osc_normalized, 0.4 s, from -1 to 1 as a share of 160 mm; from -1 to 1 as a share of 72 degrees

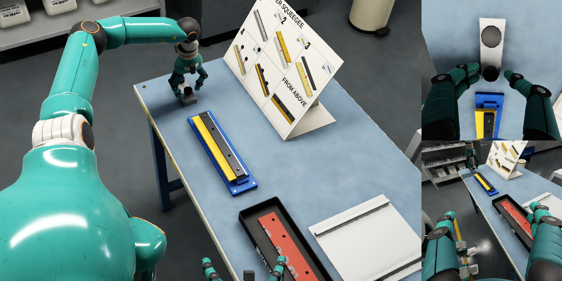R 335 -46 242, 24 86 -45, 96 -26 2, 126, tips 0 -75 146, 12 74 147, -12 74 147. L 355 659 49, -2 1 -100, 98 21 -1, 43, tips 0 31 146, 12 -30 146, -12 -30 146. Base. Camera 178 -421 1120, 14 62 -77, 98 -22 1

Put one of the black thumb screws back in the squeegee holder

[0.000, 0.000, 0.000, 0.000, 0.000, 0.000, -1.00, 0.000, 0.000, 0.000, 0.000, 0.000, 0.000, 0.000, 0.000, 0.000, 0.000, 0.000, 0.000, 0.000, 0.000, 0.000, 0.49, 0.000, -0.041, 0.000, 0.000, 0.034, 0.000, 0.000, 0.034, 0.000, 0.000, 0.000, 0.000]
